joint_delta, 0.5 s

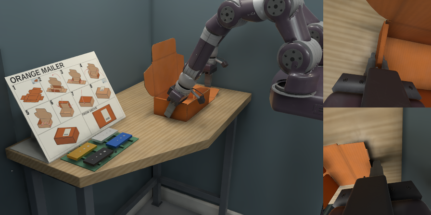R joints 11 51 28 62 0 38 -11, 536 -280 26, 1 0 -100, 0 -100 0, 0. L joints -10 27 64 62 -75 5 84, 538 121 22, 44 0 -90, 1 -100 0, 13. Torso joints 780. Base. Camera -79 1246 582, 46 -80 -39, -86 -51 1

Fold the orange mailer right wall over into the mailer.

R496514503493500490504501 L498493543457491502512491 B500500500
